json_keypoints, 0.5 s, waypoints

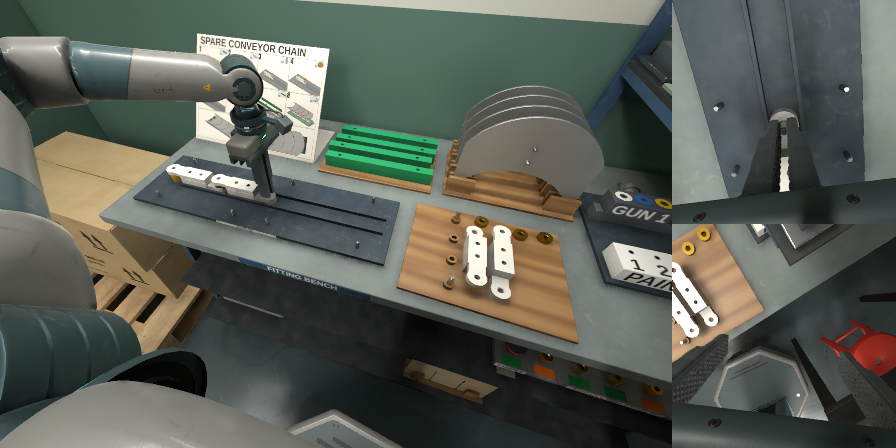R 419 -281 312, 7 -10 -99, -54 -84 4, 128. L 533 420 47, 1 0 -100, -99 -12 -1, 8. Base. Head 26 48. Camera 125 35 511, 61 29 -74, 43 -90 0
{"right": {"points": [410.7, -269.6, 431.2, 459.6, -219.3, 308.9, 379.4, -343.5, 315.3]}, "left": {"points": [532.4, 420.4, 167.3, 519.1, 418.6, 47.2, 547.1, 422.1, 47.4]}, "base": [0.0, 0.0, 0.000], "head": [0.448, 0.830]}

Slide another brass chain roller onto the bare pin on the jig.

{"right": {"points": [410.6, -270.2, 431.2, 459.6, -219.7, 309.0, 379.3, -343.9, 315.2]}, "left": {"points": [532.6, 419.7, 174.0, 511.3, 417.3, 53.8, 555.2, 423.2, 54.1]}, "base": [-0.2, 0.4, 0.000]}
